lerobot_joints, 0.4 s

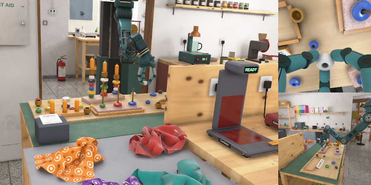R joints 10 36 91 36 -104 133, 571 -25 151, -1 0 -100, -60 -80 0, 24, tips 0 -19 152, 17 10 151, -19 11 152. Torso joints 735. Base. Camera 2080 -699 525, -89 38 -26, 37 92 6
{"j1.pos": 10.3, "j2.pos": 35.6, "j3.pos": 91.4, "j4.pos": 36.2, "j5.pos": -103.5, "j6.pos": 133.1, "grip.pos": 16, "thumb_x.pos": 0.0, "thumb_y.pos": -19.0, "thumb_z.pos": 151.9, "index_x.pos": 17.1, "index_y.pos": 9.9, "index_z.pos": 151.5, "middle_x.pos": -18.8, "middle_y.pos": 10.9, "middle_z.pos": 152.1, "t1.pos": 735.1, "forward.pos": 0.0, "left.pos": 0.0, "turn_left.pos": 0.0}

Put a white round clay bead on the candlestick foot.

{"j1.pos": 17.4, "j2.pos": 47.2, "j3.pos": 72.6, "j4.pos": 37.0, "j5.pos": -99.3, "j6.pos": 125.8, "grip.pos": 6, "thumb_x.pos": 0.0, "thumb_y.pos": -3.4, "thumb_z.pos": 144.4, "index_x.pos": -2.9, "index_y.pos": -0.1, "index_z.pos": 140.5, "middle_x.pos": 3.2, "middle_y.pos": -3.1, "middle_z.pos": 139.1, "t1.pos": 735.1, "forward.pos": -0.2, "left.pos": 0.0, "turn_left.pos": 0.0}
